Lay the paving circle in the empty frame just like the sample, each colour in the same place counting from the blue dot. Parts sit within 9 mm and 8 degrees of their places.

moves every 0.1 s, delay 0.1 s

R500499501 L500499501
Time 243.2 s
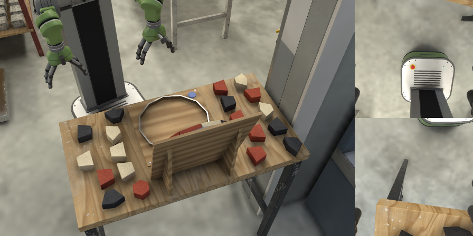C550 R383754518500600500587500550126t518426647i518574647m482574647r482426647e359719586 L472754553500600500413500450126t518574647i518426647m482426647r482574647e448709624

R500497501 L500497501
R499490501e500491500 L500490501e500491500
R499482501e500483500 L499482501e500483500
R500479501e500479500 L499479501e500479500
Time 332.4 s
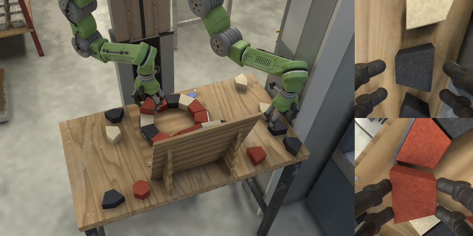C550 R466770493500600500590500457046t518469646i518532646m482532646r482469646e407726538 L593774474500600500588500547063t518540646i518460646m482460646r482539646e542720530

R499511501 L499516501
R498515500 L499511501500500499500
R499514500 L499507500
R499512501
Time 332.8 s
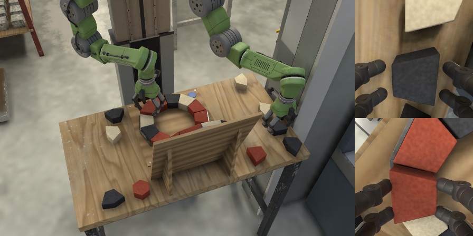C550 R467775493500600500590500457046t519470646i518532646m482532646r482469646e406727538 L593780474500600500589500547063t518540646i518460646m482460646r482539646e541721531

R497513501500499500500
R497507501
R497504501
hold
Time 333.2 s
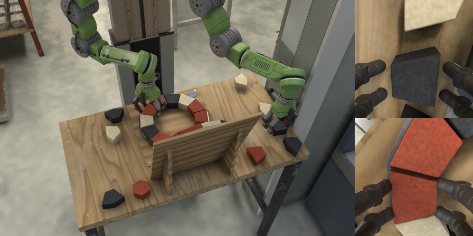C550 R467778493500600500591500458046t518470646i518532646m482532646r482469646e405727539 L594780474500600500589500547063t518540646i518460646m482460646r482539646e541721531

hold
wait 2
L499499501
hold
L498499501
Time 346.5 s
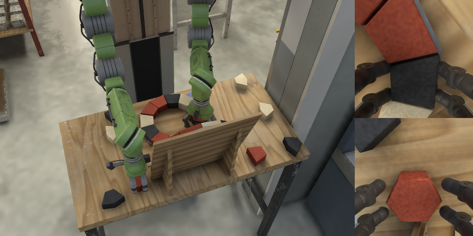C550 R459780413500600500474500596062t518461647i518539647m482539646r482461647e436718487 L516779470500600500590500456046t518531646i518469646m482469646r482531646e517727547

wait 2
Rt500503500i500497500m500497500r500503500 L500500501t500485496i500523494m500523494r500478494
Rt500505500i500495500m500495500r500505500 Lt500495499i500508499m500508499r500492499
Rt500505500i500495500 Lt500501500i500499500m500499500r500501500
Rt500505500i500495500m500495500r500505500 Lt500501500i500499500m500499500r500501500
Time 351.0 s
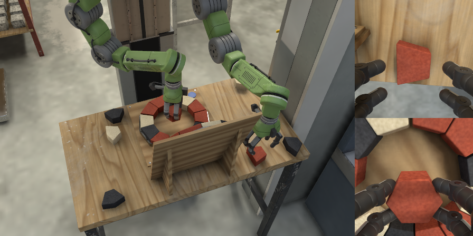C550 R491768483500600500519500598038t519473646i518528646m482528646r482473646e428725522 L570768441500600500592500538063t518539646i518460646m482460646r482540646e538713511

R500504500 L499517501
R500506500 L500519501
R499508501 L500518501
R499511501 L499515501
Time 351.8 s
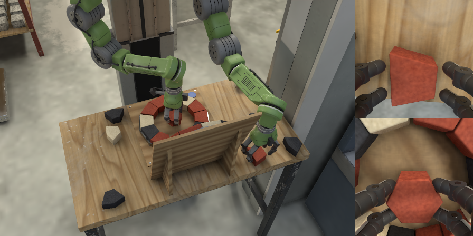C550 R491777482500600500519500598038t519473646i518528646m482528646r482473646e427728523 L570780441500600500592500538063t518539646i518460646m482460646r482540646e538714512

R499506500
R499503501
R499501501
hold
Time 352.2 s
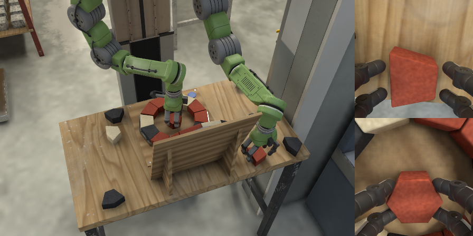C550 R491779482500600500519500598038t519473646i518528646m482528646r482473646e427728523 L570780441500600500592500538063t518539646i518460646m482460646r482540646e538715512

hold
hold
hold
R498500501
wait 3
Rt500510497i500484496m500485496r500515496 Lt500495500i500505500m500505500r500495500
Rt500501500i500499500m500499500r500501500
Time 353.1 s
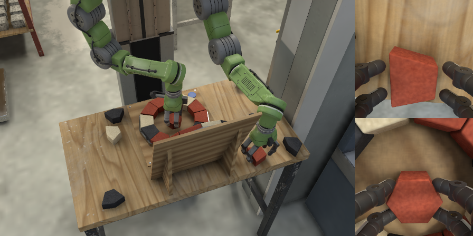C550 R491779482500600500519500598038t519473646i518528646m482528646r482473646e427728523 L570780441500600500592500538061t518538646i518461646m482461646r482539646e538715512

Rt500499500i500501500m500501500r500499500 Li500505500m500505500
Rt500499500i500502500m500502500r500499500 Lt500495500i500505500m500505500r500495500
Rt500498500i500502500m500502500r500499500 Li500505500m500505500r500495500
Rt500498500i500502500m500502500r500498500 Lt500496500i500505500m500505500
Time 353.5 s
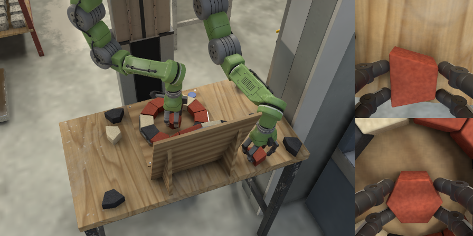C550 R491779482500600500519500598044t519471647i518530647m482530646r482470647e427728523 L570780441500600500592500538050t518533646i518466647m482466646r482533646e538715512

Rt500491500i500508500m500508500r500491500 Lt500499500i500501500m500501500r500499500
Rm500508500r500491500 Lt500492499i500513498m500512498r500488498
Rm500506500r500493500 Lt500483496i500524494m500524494r500476494
Ri500502500m500502500r500498500 Lt500478494i500531490m500531490r500469490
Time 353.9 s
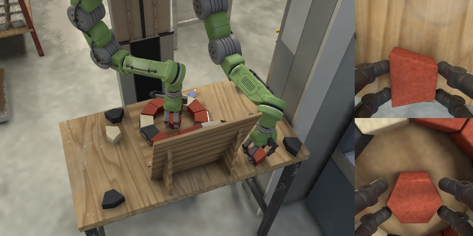C550 R491779482500600500519500598059t519462647i518537647m482538646r482462647e427728523 L570780441500600500592500538047t518532647i518468647m482468647r482532646e538715512

R499496501 L499495501
R499489501 L499488501r500471490
R498483498 L500481501
R496479494500499500500 L499477502
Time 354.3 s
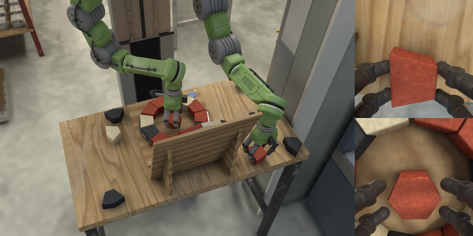C550 R491775482500600500519500598060t519462647i518538647m482538646r482462647e427727523 L570776441500600500592500538046t518531646i518468647m482468646r482531646e538714512

R488480484500496500500 L497477509500497500500
R478484469500493500500 L495480521500492500500
R470489455500491500500 L488485537500485500500
R466493448500489500500 L477489549500479500500
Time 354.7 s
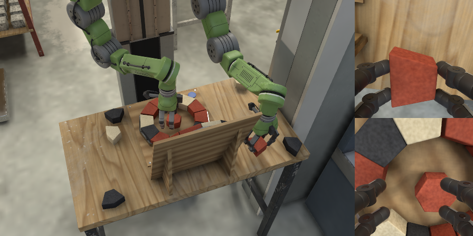C550 R483769469501600501510499600060t519462647i518538647m482538646r482462647e428725521 L568768450500600499587500549046t518531646i518468647m482468646r482531646e535718519

R464496444499488501500 L464493551501475500500
R463498443499488501500 L450495543501474500500
R463499442499489501500 L440497528501474501500
R463500442499489500500 L434498513501474501500
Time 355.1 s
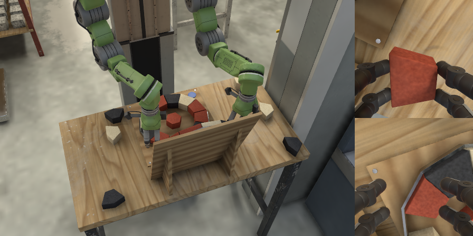C550 R468768446500600501493499600060t519462647i518538647m482538646r482462647e432722511 L549766467500600499564501577046t518531646i518468647m482468646r482531646e524725538

R463500442499488500500 L432500500501474501500
R464499442499488501500 L432501491501473501500
R464499442498488501500 L432501485501473501500
R464498443498488500500 L433501482500474501500
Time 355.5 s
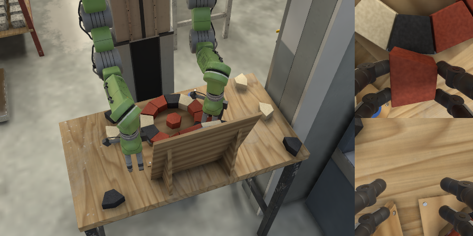C550 R453768421500600501476499597060t519462647i518538647m482538646r482462647e432718494 L521766464501600500530500595046t518531646i518468647m482468646r482531646e518727538

R465498446499489500500 L436501481500475501500
R468498450499490501500 L441501482500476501500
R475498461498492501500 L453500485499481501500
R485498476498495500500 L471500491499488501500
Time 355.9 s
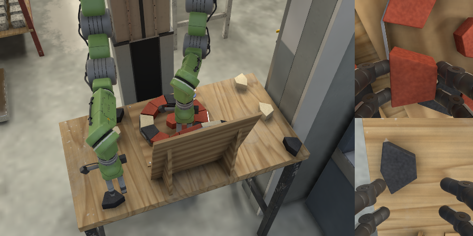C550 R439768400500600501462499592060t519462647i518538647m482538646r482462647e430710476 L497767456501600500498500600046t518531646i518468647m482468646r482531646e511726529

R494498490 L487499497
R499498498
L500498502
hold
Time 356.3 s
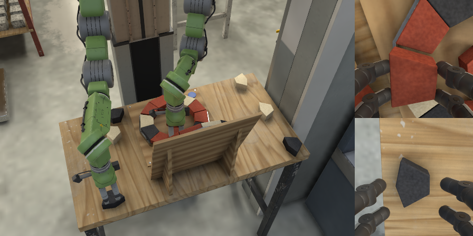C550 R437767397500600500460500592060t519462647i518538647m482538646r482462647e429709474 L493768456500600500493500600046t518531646i518468647m482468646r482531646e510725528

L500499501500499500500
hold
hold
hold
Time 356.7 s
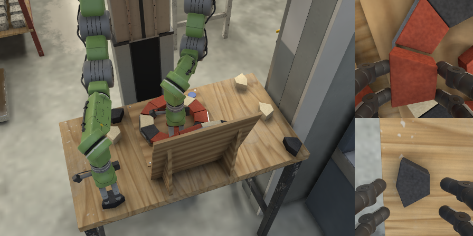C550 R437768397500600500460500592060t519462647i518538647m482538646r482462647e429709474 L493768455500600500492500600046t518531646i518468647m482468646r482531646e510725528

hold
R503498502 L502498502
R503498502
R502498502
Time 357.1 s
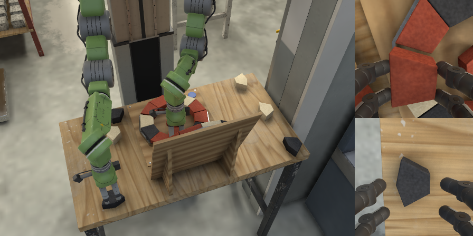C550 R438767397500600500460500592060t519462647i518538647m482538646r482462647e429709474 L493768456500600500492500600046t518531646i518468647m482468646r482531646e510725528

hold
hold
R500505502 L501500501
R500511502 L501501502
R501516502500499500500 L501503502
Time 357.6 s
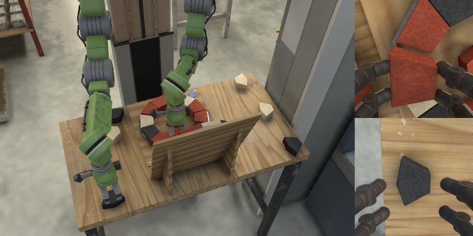C550 R438769397500600500460500592060t519462647i518538647m482538646r482462647e430710474 L494768456500600500492500600046t518531646i518468647m482468646r482531646e511726528

R501519502 L501505501
R501518502 L501508501
R500515501 L501510501
R500511501 L500512501
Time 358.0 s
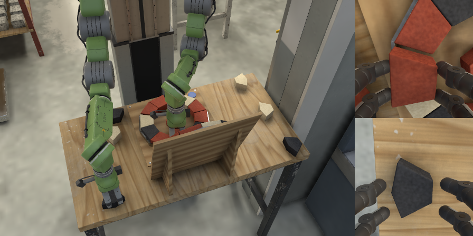C550 R438777397500600500459500591060t519462647i518538647m482538646r482462647e430711474 L494771456500600500492500600046t518531646i518468647m482468646r482531646e511726529

R500507502 L500513501
L500512502
L501510501
L501507501
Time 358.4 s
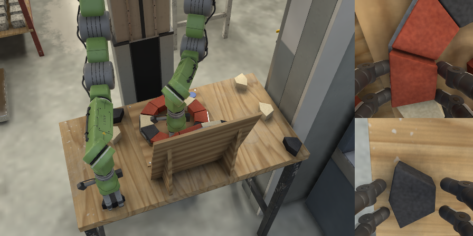C550 R438780397500600500460500591060t519462647i518538647m482538646r482462647e430711474 L494777456500600500492500600046t518531646i518468647m482468646r482531646e511727530

L501503501
hold
hold
L500499501
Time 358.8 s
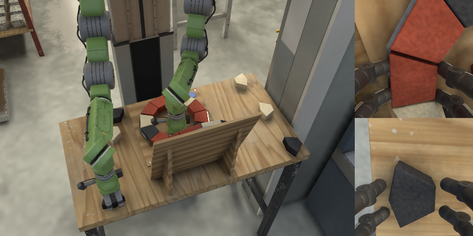C550 R438780397500600500460500591060t519462647i518538647m482538646r482462647e430711474 L494779455500600500492500600046t518531646i518468647m482468646r482531646e511727530

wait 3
Rt500505500i500495500m500495500r500505500 Lt500489497i500516496m500516496r500485496
Lt500499500i500501500m500501500r500499500
Rt500505500i500495500m500495500r500505500 Lt500501500i500499500m500499500r500501500
Rt500505500i500495500m500495500r500505500 Lt500501500i500498500m500498500r500501500
Rt500505500i500495500m500495500r500505500 L501500501t500502500i500498500m500498500r500501500
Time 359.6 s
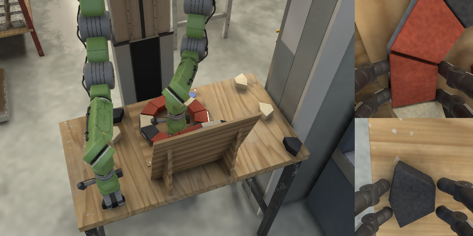C550 R438780397500600500460500591050t519467647i518533647m482533647r482467647e430711474 L494779455500600500492500600050t518533647i518466647m482466647r482533647e511727530

Rt500505500i500495500m500495500r500505500 Lt500502500i500498500m500498500r500502500
Rt500501500i500499500m500499500r500501500 Lt500506500i500495500m500495500r500506500
Rt500508498i500488497m500488497r500512497 Lt500505500i500496500m500496500r500505500
Rt500516495i500476493m500477493r500523493
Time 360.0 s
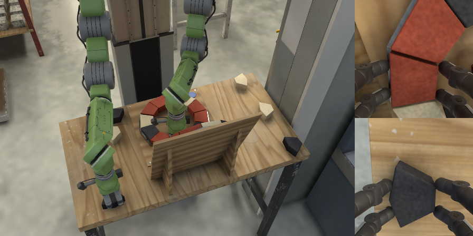C550 R438780397500600500460500591047t519469647i518532647m482531647r482469647e430711474 L494779455500600500492500600058t518537647i518463647m482463647r482536647e511727530

Rt499522493i500468489m500469489r500531489 Lt500501500
R500495501i500469489m500471490 L500496502
R500487501m500476492r500525491 L500489502
R501480501t500521493m500477492 L503483502500501500500
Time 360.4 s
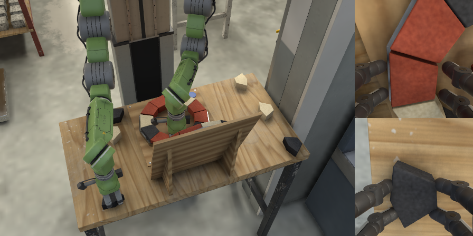C550 R438779398500600500460500591043t518471646i518530646m482525645r482474646e430711475 L494778455500600500492500600061t518539647i518462647m482462647r482538646e511727530

R501477503 L508480504500502500500
R504476510 L520481510500506500500
R510479521 L537484516500512500500
R518485536500501500500 L553489520500516500500
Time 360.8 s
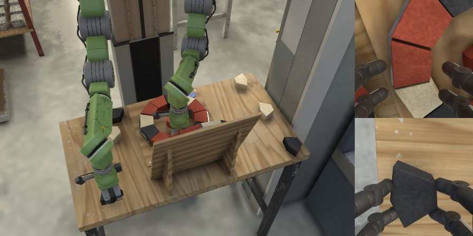C550 R439770400500600500460500591043t519471646i518530646m482525645r482474646e430712478 L500770458500600500499500600061t518539647i518461647m482461647r482538646e514727533

R525489550 L562494521500519500500
R532493558501502500500 L566497519500520499500
R535495559501502500500 L568499516500520499500
R537497557501502500500 L569499511501520499500
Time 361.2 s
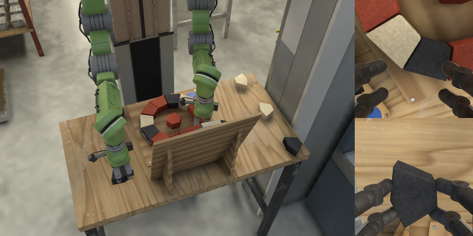C550 R450766420500600499462501592043t519471646i518530646m482525645r482474646e432718497 L525768465499600499526501596061t518539647i518461647m482461647r482538646e520728540

R539498556 L569500506501520499500
R542499554501501500500 L569500501500520499500
R544500553501502500500 L569499497500521499500
R547501551501502500500 L570499494500521498500
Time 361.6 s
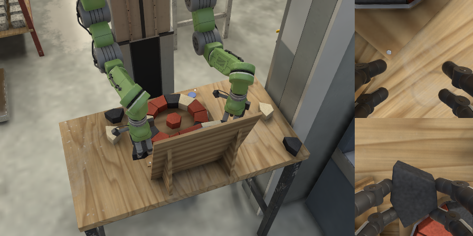C550 R467765443500600499464501593043t519471646i518530646m482525645r482474646e432721511 L554768467499600500553501585061t518539647i518461647m482461647r482538646e528725534

R548502549501502500500 L569499490500520498500
R548502546 L568499485500520499500
R546502541501501499500 L567498481500521499500
R537501531 L563498478499520499500
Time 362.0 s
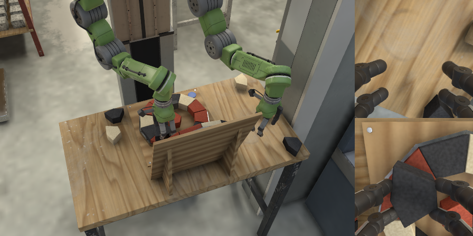C550 R487766463499600499466500594043t519471646i518530646m482525645r482474646e434722515 L583768462499600501576500565061t518539647i518461647m482461647r482538646e543717522

R522501520501501499500 L557498477499518499500
R510500510 L543498481499514499500
Ri500468488 L525497488499509498500
L510497495
